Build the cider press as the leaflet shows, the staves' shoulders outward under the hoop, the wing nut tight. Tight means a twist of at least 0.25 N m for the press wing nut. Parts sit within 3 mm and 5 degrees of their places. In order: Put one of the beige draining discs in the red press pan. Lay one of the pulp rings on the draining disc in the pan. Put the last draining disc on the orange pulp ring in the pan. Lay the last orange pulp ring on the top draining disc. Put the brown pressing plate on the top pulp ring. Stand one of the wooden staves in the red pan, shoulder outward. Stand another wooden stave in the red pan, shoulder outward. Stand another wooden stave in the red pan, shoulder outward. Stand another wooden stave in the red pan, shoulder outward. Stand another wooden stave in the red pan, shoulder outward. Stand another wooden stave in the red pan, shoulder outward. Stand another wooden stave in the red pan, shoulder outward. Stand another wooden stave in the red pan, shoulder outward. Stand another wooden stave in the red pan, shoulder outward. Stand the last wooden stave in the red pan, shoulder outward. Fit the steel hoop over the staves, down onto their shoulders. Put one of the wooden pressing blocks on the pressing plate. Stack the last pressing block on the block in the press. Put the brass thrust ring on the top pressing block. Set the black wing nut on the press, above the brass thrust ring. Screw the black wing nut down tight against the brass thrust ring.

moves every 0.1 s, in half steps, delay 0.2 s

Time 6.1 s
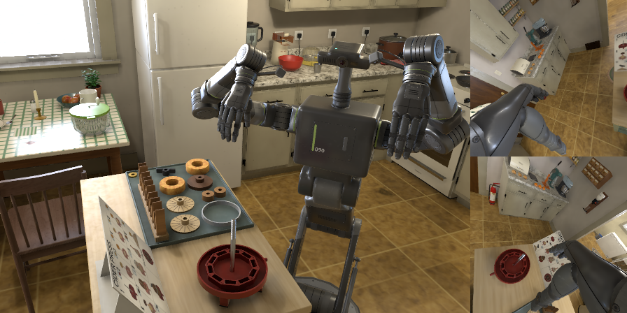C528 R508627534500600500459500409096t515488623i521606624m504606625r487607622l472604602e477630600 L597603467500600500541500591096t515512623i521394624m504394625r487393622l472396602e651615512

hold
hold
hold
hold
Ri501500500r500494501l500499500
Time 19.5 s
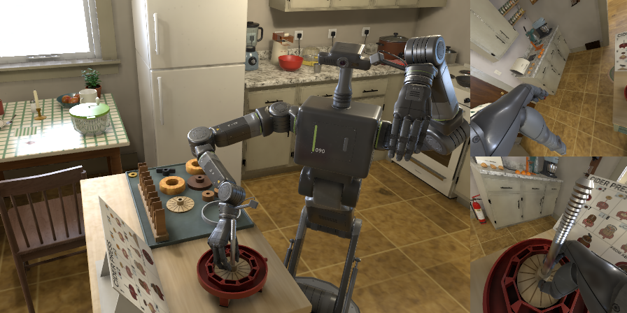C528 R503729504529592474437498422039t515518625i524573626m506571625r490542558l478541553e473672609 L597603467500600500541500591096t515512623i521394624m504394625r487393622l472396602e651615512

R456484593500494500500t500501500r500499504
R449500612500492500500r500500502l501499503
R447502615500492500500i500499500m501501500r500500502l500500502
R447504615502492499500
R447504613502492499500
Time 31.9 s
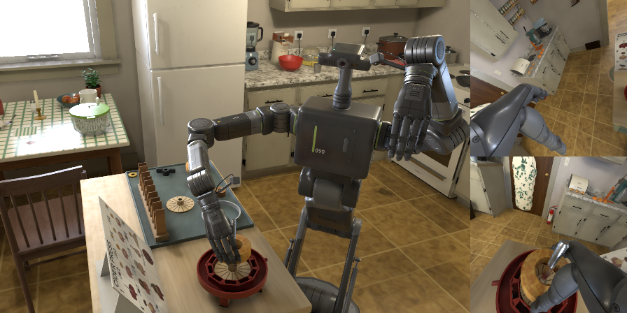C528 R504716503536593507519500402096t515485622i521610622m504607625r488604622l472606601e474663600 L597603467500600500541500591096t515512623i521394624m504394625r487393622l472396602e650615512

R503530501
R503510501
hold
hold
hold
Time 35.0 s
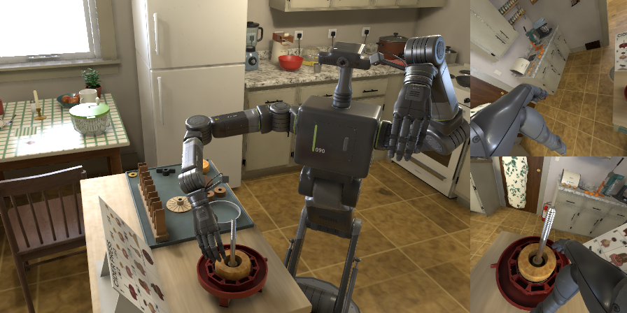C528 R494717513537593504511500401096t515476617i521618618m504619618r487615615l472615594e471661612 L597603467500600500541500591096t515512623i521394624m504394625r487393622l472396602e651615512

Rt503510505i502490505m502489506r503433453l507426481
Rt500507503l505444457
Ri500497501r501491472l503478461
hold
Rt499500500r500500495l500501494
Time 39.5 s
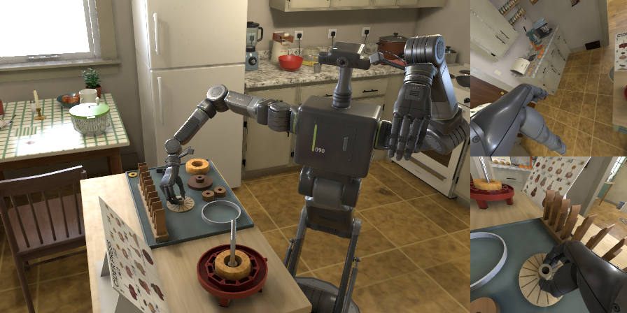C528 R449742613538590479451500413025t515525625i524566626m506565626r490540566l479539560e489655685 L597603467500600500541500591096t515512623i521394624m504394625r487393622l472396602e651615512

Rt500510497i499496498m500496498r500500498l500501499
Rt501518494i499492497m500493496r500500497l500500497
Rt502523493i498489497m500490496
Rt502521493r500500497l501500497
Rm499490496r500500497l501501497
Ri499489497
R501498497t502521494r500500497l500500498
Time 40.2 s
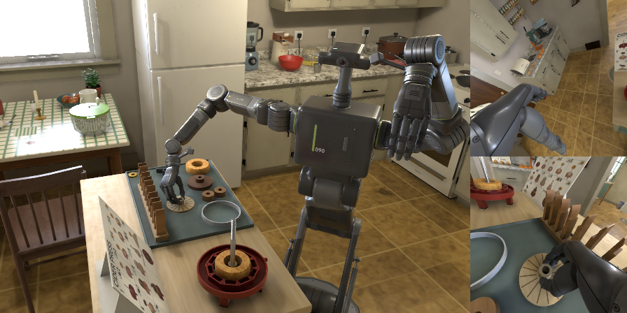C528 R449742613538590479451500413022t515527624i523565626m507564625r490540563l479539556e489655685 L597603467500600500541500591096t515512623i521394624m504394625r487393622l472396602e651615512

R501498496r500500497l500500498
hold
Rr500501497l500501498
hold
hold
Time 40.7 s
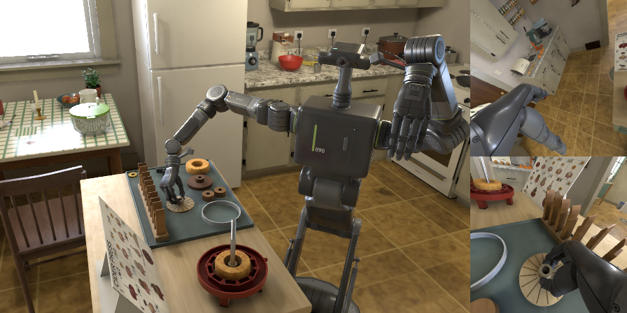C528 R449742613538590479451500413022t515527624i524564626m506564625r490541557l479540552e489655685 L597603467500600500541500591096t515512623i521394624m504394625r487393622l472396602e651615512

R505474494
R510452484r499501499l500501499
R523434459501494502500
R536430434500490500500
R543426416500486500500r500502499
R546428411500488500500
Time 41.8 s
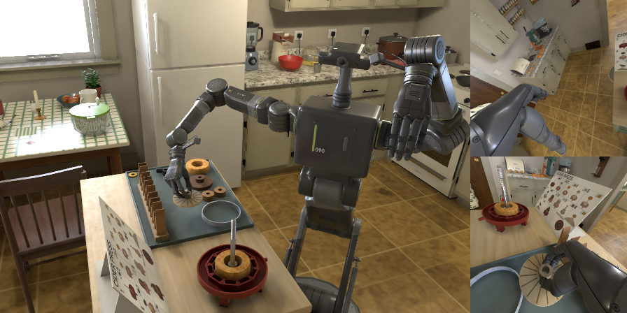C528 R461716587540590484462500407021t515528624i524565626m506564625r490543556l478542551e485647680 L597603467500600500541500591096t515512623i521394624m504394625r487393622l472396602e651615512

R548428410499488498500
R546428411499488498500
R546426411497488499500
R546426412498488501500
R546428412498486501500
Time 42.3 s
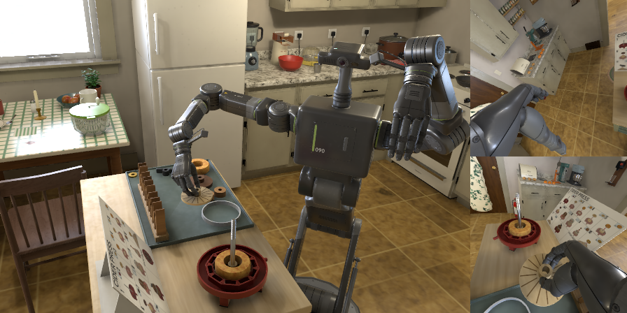C528 R473697563542590489473501404021t515528624i524565626m506564625r490543556l478542551e477650667 L597603467500600500541500591096t515512623i521394624m504394625r487393622l472396602e651615512

R548428412500486500500
R548428412500488500500
R548430412500488500500
R549432409498488501500e483500390
R553444406500488500500
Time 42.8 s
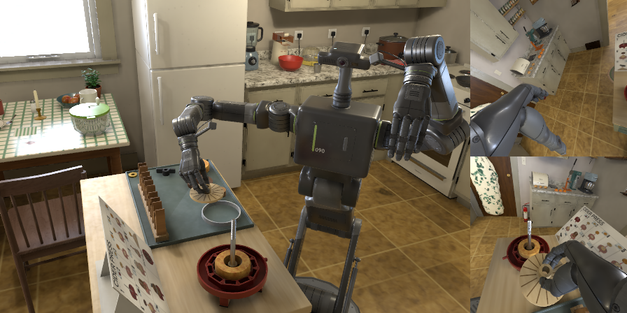C528 R483681542543590493484501401021t515528624i524565626m506564625r490543556l478542551e470656645 L597603467500600500541500591096t515512623i521394624m504394625r487393622l472396602e651615512

R553454402500488500500i498488496
R557470399500486500500
R556482397498486501500
R559494398498488501500
R553504406498490501500
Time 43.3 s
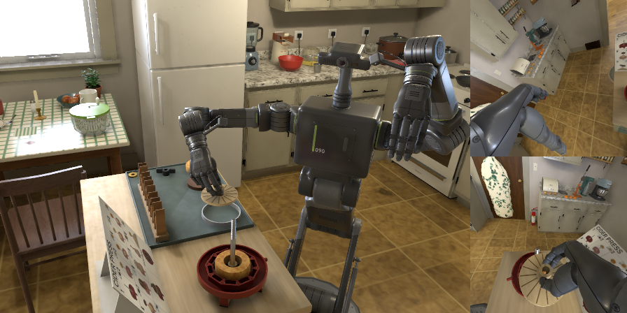C528 R494671520544590498494501400021t515527624i524564625m506564625r490543556l478542551e469655616 L597603467500600500541500591096t515512623i521394624m504394625r487393622l472396602e651615512

R540520433498492501500
R522532464
R507528489
hold
hold
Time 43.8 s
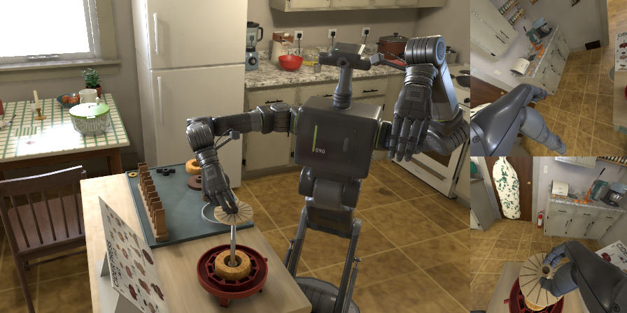C528 R503676503543590501501500400021t515527624i524564625m506564625r490543556l478542551e474657601 L597603467500600500541500591096t515512623i521394624m504394625r487393622l472396602e651615512

R503498501
hold
hold
hold
R501496504
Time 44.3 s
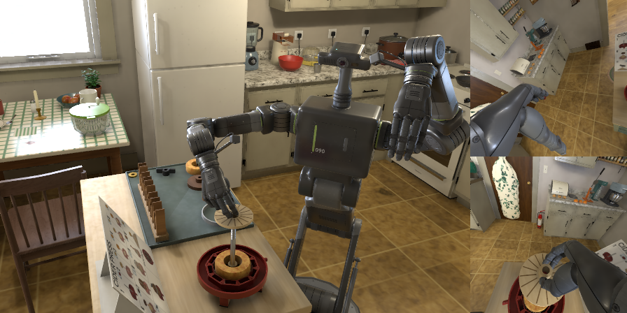C528 R503677503544590500501500400021t515527624i524564625m506564625r490543556l478542551e474657601 L597603467500600500541500591096t515512623i521394624m504394625r487393622l472396602e651615512

R502496506
hold
R503498503
hold
hold
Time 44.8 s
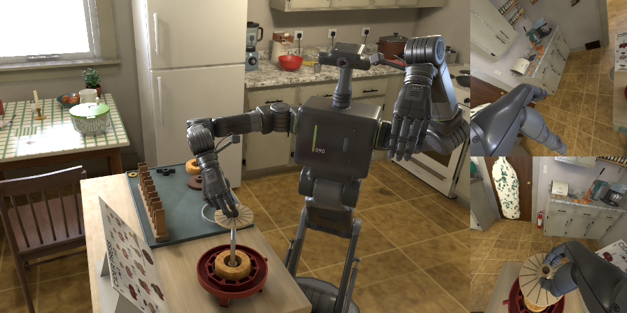C528 R503677503544590500501500400021t515527624i524564625m506564625r490543556l478542551e473657602 L597603467500600500541500591096t515512623i521394624m504394625r487393622l472396602e651615512

R503506501503500501500e501496497
R503514501503500503500e501498497
R503516501e501502497
R503518503e500508500
R503516503e500508500
R503520501e500508500
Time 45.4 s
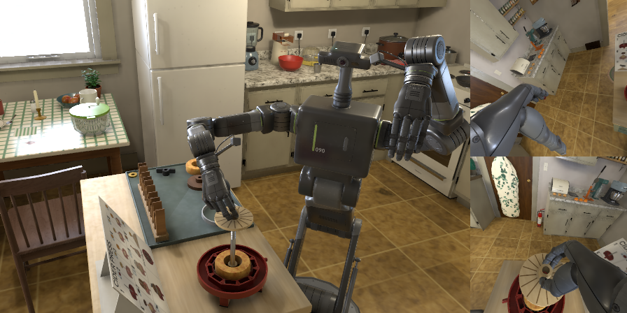C528 R503680503542591501501501400021t515527624i524564625m506564625r490543556l478542551e473657602 L597603467500600500541500591096t515512623i521394624m504394625r487393622l472396602e651615512

R503532501e500512500
R503548501e499518504
R501556504
R501556502
R503558501
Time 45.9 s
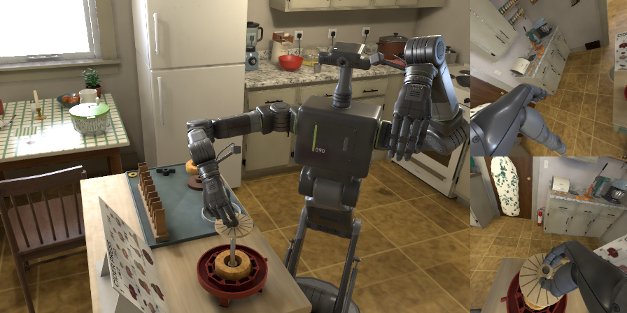C528 R503689503542591502501501400021t515527624i524564625m506564625r490543556l478542551e473661603 L597603467500600500541500591096t515512623i521394624m504394625r487393622l472396602e651615512

R503558501
R503558501
R501558502
R503556501m500491497
R503556501
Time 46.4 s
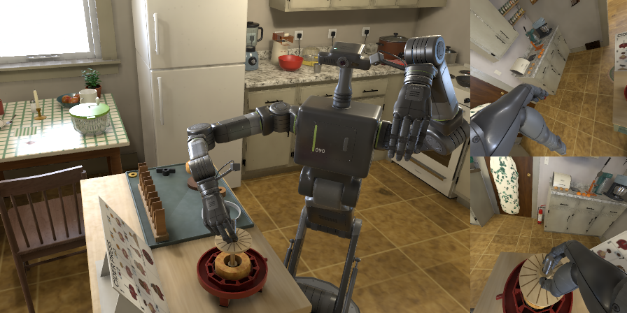C528 R503704503542591502501501400021t515527624i524564625m506564625r490543556l478542551e474667604 L597603467500600500541500591096t515512623i521394624m504394625r487393622l472396602e651615512

R503558501
R503556501e504518501
R503542501
R503524501
R503508501
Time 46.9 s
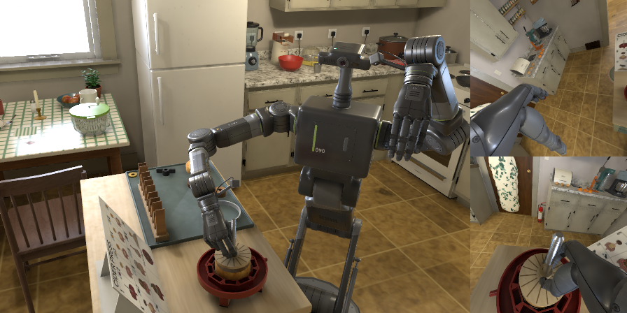C528 R503718503542591502501501400021t515527624i524564625m506564625r490543556l478542551e475672604 L597603467500600500541500591096t515512623i521394624m504394625r487393622l472396602e651615512

hold
hold
R501500502t501511497i499494498m500495498
Rt501500500i500499500m500499500
Rt500499500i500501500m500501500
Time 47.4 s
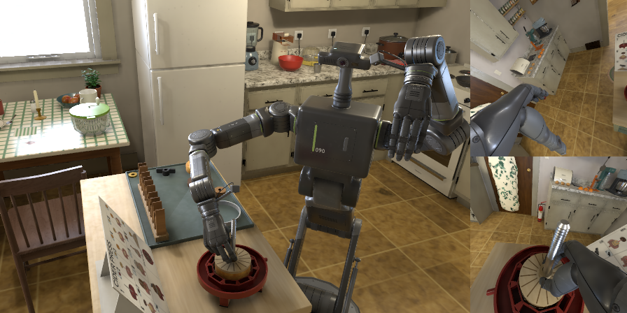C528 R503719503542591501501501400022t515527624i524564625m506564625r490543556l478542551e475673604 L597603467500600500541500591096t515512623i521394624m504394625r487393622l472396602e651615512

R503500503t500499500i500502500m500502500
Rt499499500i500503500m500503500
Rt500498500i500503500m500503500
Rt500492500i500508500m500510500r500498504l500499503
R500494500500498500500t500490500i500511500m500516500
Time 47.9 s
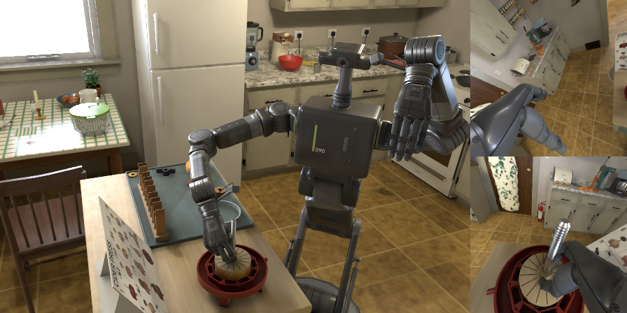C528 R503720503542591501501501400028t515524625i524568626m506567625r490543556l478542551e475673605 L597603467500600500541500591096t515512623i521394624m504394625r487393622l472396602e651615512

R486478502t500492500m500516500r500498507l501498506
R468462506500494500500r500500504
R431466515501490502500t500499500i499501500m501500500r500500504l500500503
R403486526501484502500m500496500r500500502l500500502
R395502547498482501500m500495500r500500502l500500502
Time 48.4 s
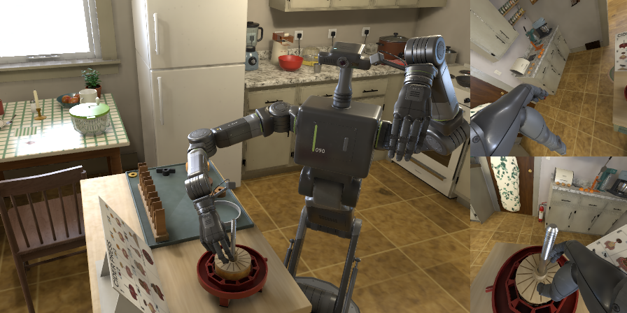C528 R494715505542591504506502400050t515515625i524578626m506582625r490541563l478540557e474671605 L597603467500600500541500591096t515512623i521394624m504394625r487393622l472396602e651615512

R409508570498480501500r500500502
R438508597499480503500e481494560
R464506614501480502500r500499501l501500501
R483506622501480502500r500499501
R488508625501480502500
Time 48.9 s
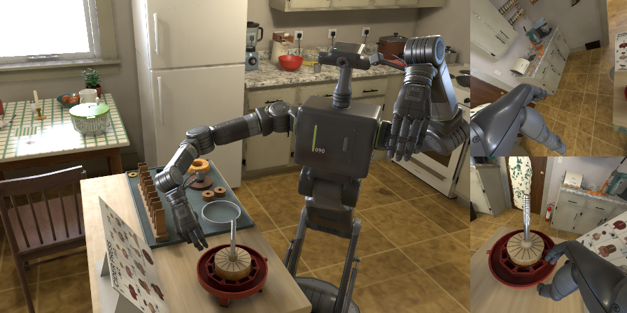C528 R477717526540591510522501402048t515515625i523578626m506579625r490541566l479539559e471671616 L597603467500600500541500591096t515512623i521394624m504394625r487393622l472396602e651615512

R490510624501482502500
R490508622500482500500
R490508622500482500500
R490508622500480500500
R490508622500482500500
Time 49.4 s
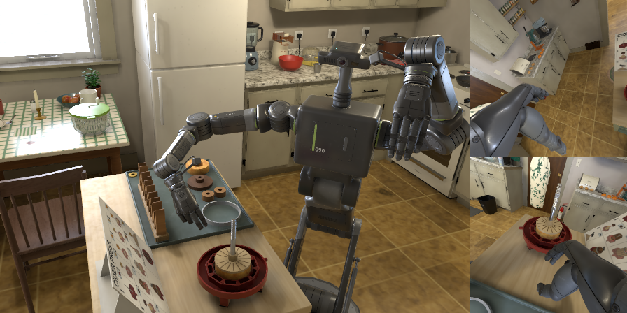C528 R474719556537592515537501407048t515515625i523578626m506579625r490540566l479539560e470667640 L597603467500600500541500591096t515512623i521394624m504394625r487393622l472396602e651615512

R490508622500482500500
R490508622501482502500
R490508624501480502500
R490508624500482500500
R490508624500482500500e520452552
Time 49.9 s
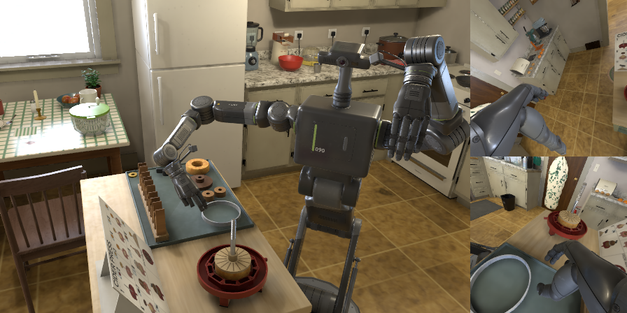C528 R472722583533592520549501413048t515515625i523578626m506579625r490540566l479539560e473655659 L597603467500600500541500591096t515512623i521394624m504394625r487393622l472396602e651615512

R488510623500482500500
R488508623500482500500
R490508622501482502500
R490508622501480502500
R490508622500480500500
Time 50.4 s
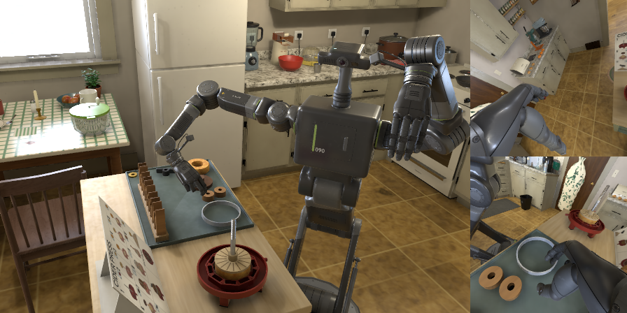C528 R469725616529593524563501422048t515515625i523578626m506579625r490540566l479539560e479643670 L597603467500600500541500591096t515512623i521394624m504394625r487393622l472396602e651615512

R488510623500482500500
R490510622500482500500
R488508623501482502500
R489508621501480502500
R489508621501480502500
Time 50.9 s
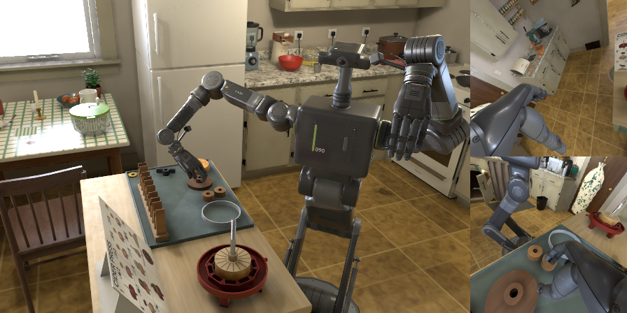C528 R467727643525593527573500431048t515515625i523578626m506579625r490540566l479539560e484636676 L597603467500600500541500591096t515512623i521394624m504394625r487393622l472396602e651615512

R489508621500482500500
R488508623500482500500
R488508623498482501500
R490508618498482501500
R491506601501484502500
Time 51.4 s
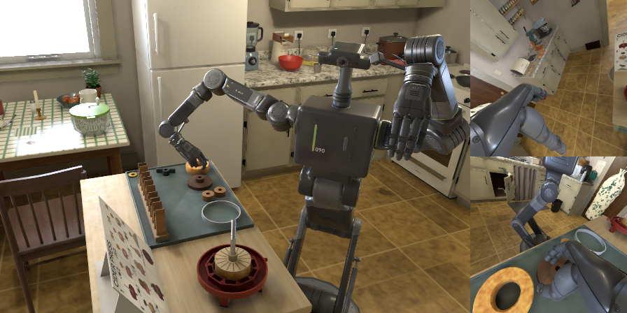C528 R464730674520593530582500443048t515515625i523578626m506579625r490540566l479539560e487635678 L597603467500600500541500591096t515512623i521394624m504394625r487393622l472396602e651615512

R494506575501486502500
R497502543
hold
R502498499502500499500
hold
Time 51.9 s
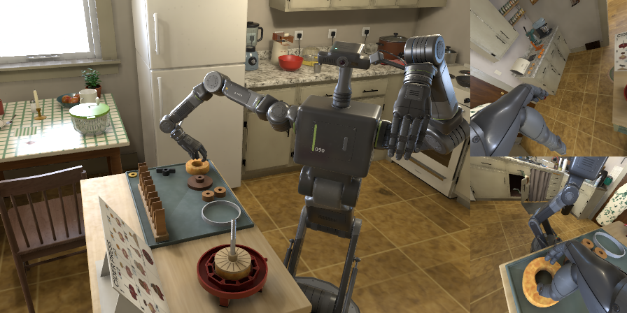C528 R462731690517594531587500451048t515515625i523578626m506579625r490540566l479539560e486636679 L597603467500600500541500591096t515512623i521394624m504394625r487393622l472396602e651615512

R501498497
Rt500499500i500503500
Rt500487501i500517498m500509500r500500504l500499501
Rt499469496i499534492m500522497r498509529l500499514
Rt500457487i498543485m499539490r496544548l497519540
Rt498463483i498532486m498543484r495579537l492561540
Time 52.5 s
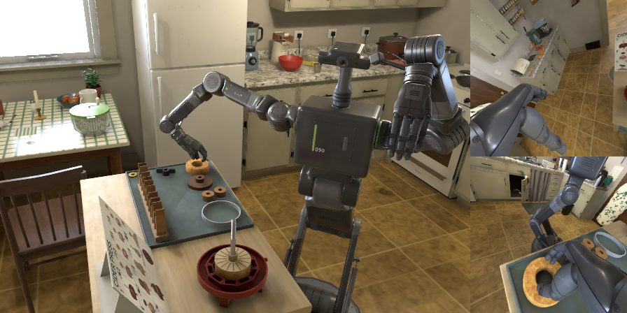C528 R462731690517593531587500451062t515508625i523588625m506583625r490540569l479539560e486636679 L597603467500600500541500591096t515512623i521394624m504394625r487393622l472396602e651615512

Rt500477485i498520488m498530486r497574513l490582512
Rt500490491m499515491r502546494l491565489
Rt501496496i500504497r503519492l499530483
Rr502512494l501509491
R501506497t500504504i500495504m500495504r500499502l503497503
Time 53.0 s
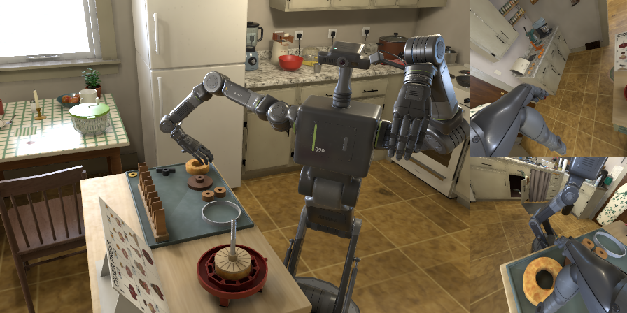C528 R462731690517593531587500451096t515464607i521629607m504630608r487623609l468620589e486636679 L597603467500600500541500591096t515512623i521394624m504394625r487393622l472396602e651615512

R501522497r500497504l502495505
R501536496t500505504i500495504m500495504r500495504l501495505
R501540496t500505504i500496504m500495504r500495504l500495505
R501536497i500496504m500496504r500494504l500495504
R502532499t500503502i500495504m500496504l500495504
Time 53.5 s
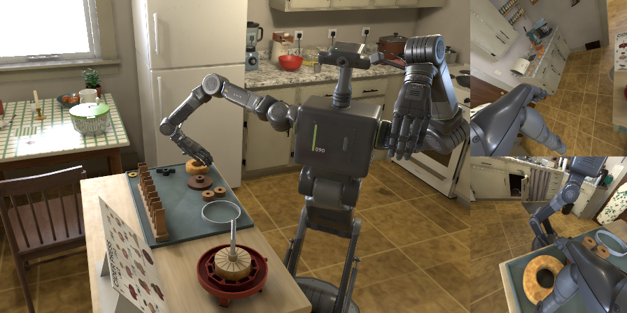C528 R462737690517593531587500451096t515469612i521624612m504624613r488623611l472615595e484640677 L597603467500600500541500591096t515512623i521394624m504394625r487393622l472396602e651615512

R502522499t500503501i500494504m500495503r500495503l500495503
Rt500503502i500494504m500494504r500496503l500495503
R501500497i500495504m500495504r500496503l500495503
Rt500501501i500495503m500496503r500496503l500495503
Rt500501500i500494503m500495503r500495503l500497503
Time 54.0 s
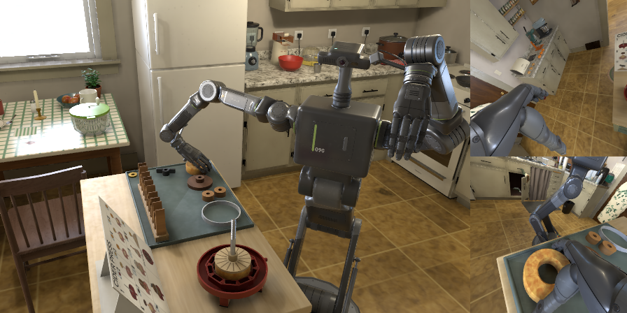C528 R462742690517593531587500451096t515474615i521616618m504617619r488615617l472606600e482644675 L597603467500600500541500591096t515512623i521394624m504394625r487393622l472396602e651615512

Rt500503502i500493504m500494503r500495503
Rt500504503m500495503r500495503
Rt500504503i500501500m500495503r500495502l500499501
Rt500504502i500502498m500495502r500495501l500498501
Rt500506503i500502498m500495501r500495501
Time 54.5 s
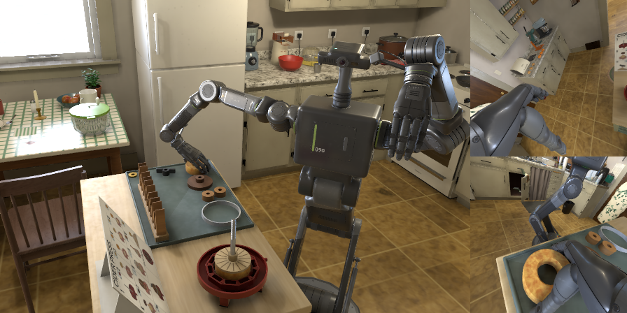C528 R462742690517593531587500451096t515479618i521610622m504609624r488608621l472603603e482644675 L597603467500600500541500591096t515512623i521394624m504394625r487393622l472396602e651615512

Rt500507504m500499500r500494500l501496502
Rt500504502i500499500r500499500l500501499
Rt500510502i500495502m500497500l500504498
Rt499519504i500491503m500493501r500501500
Rt498525505i500488504m500491501r500498501
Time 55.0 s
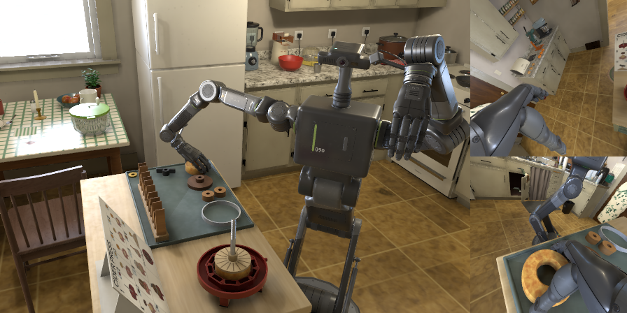C528 R462742690517593531587501451096t516480620i521611621m504608624r488604621l473598606e482644675 L597603467500600500541500591096t515512623i521394624m504394625r487393622l472396602e651615512

R504498499i500490503r500496501
R504478499499500496500m500490502
R503456497t498520503m500489502r501494501
R504436492t499517503i499489503m500488502
R507432483
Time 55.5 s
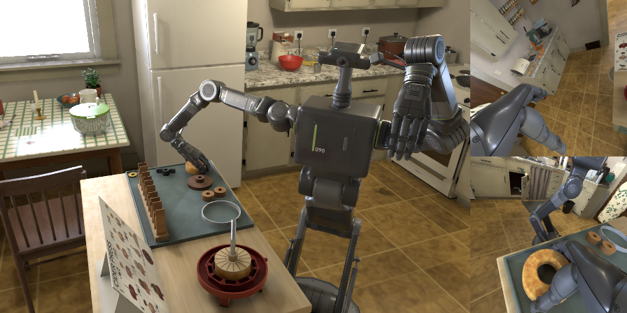C528 R462739690518593531587500451096t515488622i521609622m504609624r487605621l472603603e483642676 L597603468500600500541500591096t515512623i521394624m504394625r487393622l472396602e651615512

R514438452500502500500
R521448418500504500500
R525456392500506500500
R529458382500508500500
R530460382500508500500t497516502
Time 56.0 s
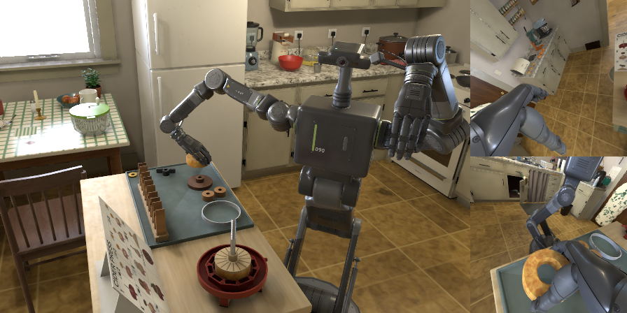C528 R465727679518593531586500450096t515487622i521609622m504609625r487605621l472603603e489632680 L597603468500600500541500591096t515512623i521394624m504394625r487393622l472396602e651615512

R530460380500508500500
R530458380500506500500
R530460380500506500500e492496488
R530460382497506499500
R530460382497508499500
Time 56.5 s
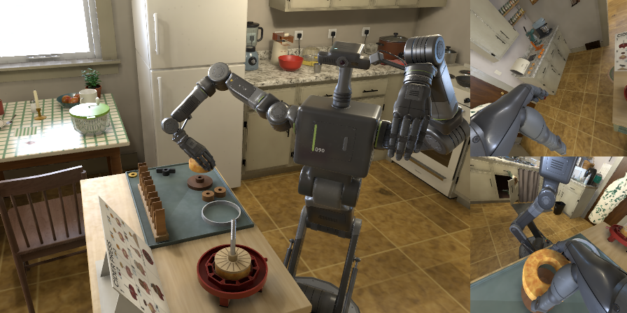C528 R472717648519593531583501445096t515488622i521609622m504609625r487605621l472603603e490629680 L597603467500600500541500591096t515512623i521394624m504394625r487393622l472396602e651615512

R530460382498508501500
R530460380500508500500
R530460380500508500500t496515502
R530460380
R532460381498506501500
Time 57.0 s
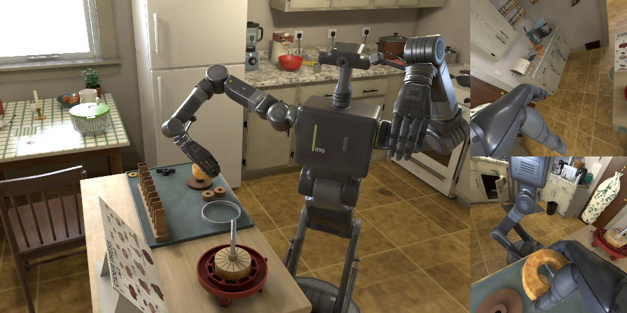C528 R477709622521593529580501440096t515488622i521609622m504609625r487605621l472603603e484634675 L597603467500600500541500591096t515512623i521394624m504394625r487393622l472396602e651615512

R530460382500508500500
R530460382500508500500
R530460382500508500500t497514502m501487501r502493502
R530460382498506501500
R531460384498508501500
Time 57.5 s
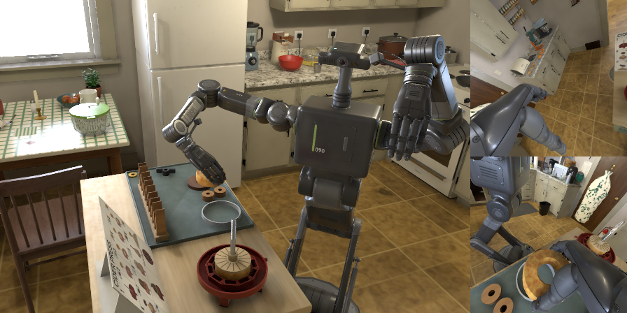C528 R484700593523593529577501436096t514488622i521609622m504609625r487605621l472603603e475650662 L597603467500600500541500591096t515512623i521394624m504394625r487393622l472396602e651615512

R531460384
R533458383500508500500
R533460383500508500500
R533460383500508500500e502528378
R533460383498506501500e509512374
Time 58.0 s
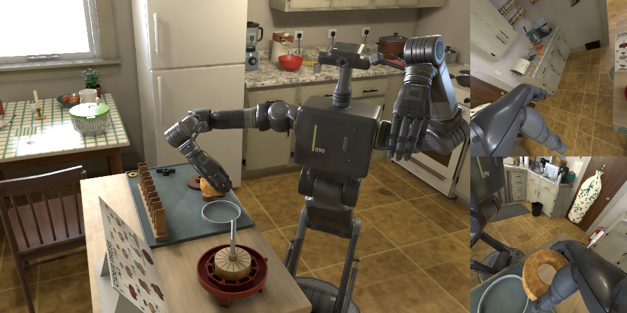C528 R490691564524593527573501432096t514487622i521608622m504609624r488605622l472603603e470668635 L597603467500600500541500591096t515512623i521394624m504394625r487393622l472396602e651615512

R531458384498506501500t498513502m500487502e516500376
R531458384498506501500e524492380
R531460384498506501500e530482382
R531460384498506501500
R531460384498506501500
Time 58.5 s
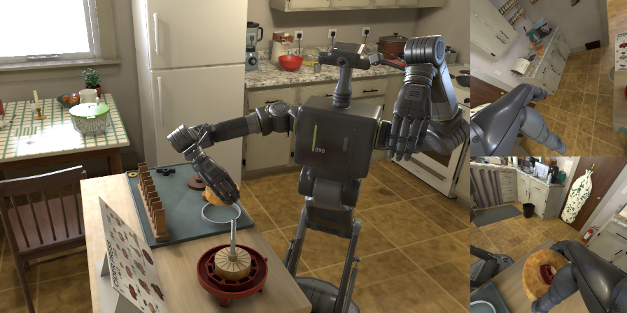C528 R497682535526593526570500428096t514486621i521608622m504608625r488604622l472603603e474668605 L597603467500600500541500591096t515512623i521394624m504394625r487393622l472396602e651615512

R532462386498506501500
R530468392498506501500
R523494420498506501500
R514518452
R504524480
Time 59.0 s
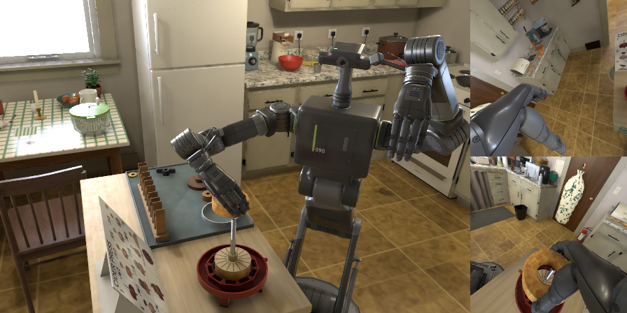C528 R504674506528593524566500425096t514486621i521607622m504607625r488604622l472603603e485660580 L597603467500600500541500591096t515512623i521394624m504394625r487393622l472396602e651615512

R499510496t499514503i499491503m500489502r501494501
hold
R499498504
hold
hold
